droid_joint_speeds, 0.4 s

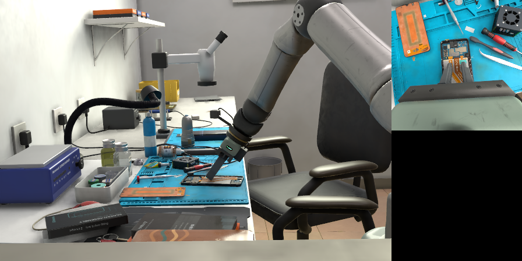R joints 67 51 0 83 53 37 81, 402 -580 827, 57 -11 -81, -18 -98 1, 22. Torso joints 476. Camera 344 693 1195, 8 -98 -19, -100 -7 -4

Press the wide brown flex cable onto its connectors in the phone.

[0.11, -0.01, 0.05, -0.01, 0.01, 0.10, -0.12, 1.00, 0.000]
